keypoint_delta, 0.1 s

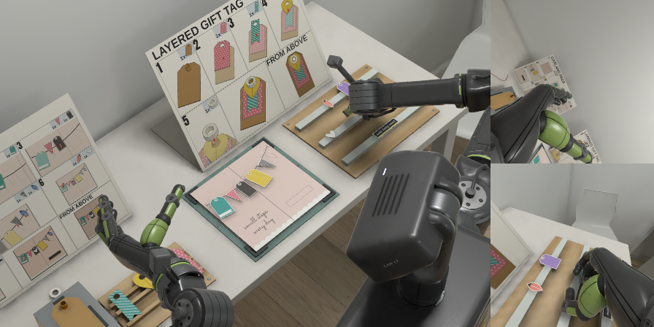R 187 1353 1327, -32 89 31, 72 2 69, 13, tips 17 27 106, 17 67 108, 6 43 74, -10 40 66, -21 39 60. L -201 933 741, 4 -5 100, 96 -27 -5, 96, tips 15 12 123, 21 -106 124, 4 -106 125, -13 -107 122, -28 -104 102. Base. Camera 1389, -4 76 65, 100 5 0

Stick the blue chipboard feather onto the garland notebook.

R525508515496499503504498509t500500500i500500499m500500500r500500500l500500500 L500500500500500500500500500
